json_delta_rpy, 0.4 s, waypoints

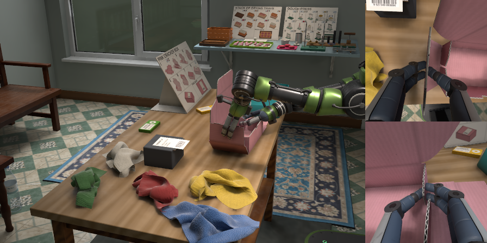R 523 -144 819, 88 -13 -45, -16 -99 -2, 0, tips 0 -9 144, 12 5 144, -12 4 145. L 556 119 879, 33 -8 -94, -21 -98 2, 0, tips 0 7 144, 12 -6 146, -12 -6 147. Base. Camera 409 1473 1466, 21 -91 -37, -98 -22 -2

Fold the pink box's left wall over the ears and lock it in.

{"right": {"position": {"x": 1.3, "y": 2.7, "z": -10.3}, "rotation": {"roll": -1.3, "pitch": -0.1, "yaw": -0.8}, "thumb": {"thumb_x": 0.0, "thumb_y": 29.9, "thumb_z": -19.8}, "index": {"index_x": 0.0, "index_y": -24.3, "index_z": -12.3}, "middle": {"middle_x": 0.0, "middle_y": -20.2, "middle_z": -11.7}}, "left": {"position": {"x": -0.9, "y": -12.7, "z": 10.4}, "rotation": {"roll": 1.1, "pitch": -0.3, "yaw": 0.7}, "thumb": {"thumb_x": 0.0, "thumb_y": -27.0, "thumb_z": -17.3}, "index": {"index_x": 0.0, "index_y": 26.1, "index_z": -15.7}, "middle": {"middle_x": 0.0, "middle_y": 26.8, "middle_z": -16.6}}, "base": {"forward": 0.0, "left": 0.1, "turn_left": 0.0}}
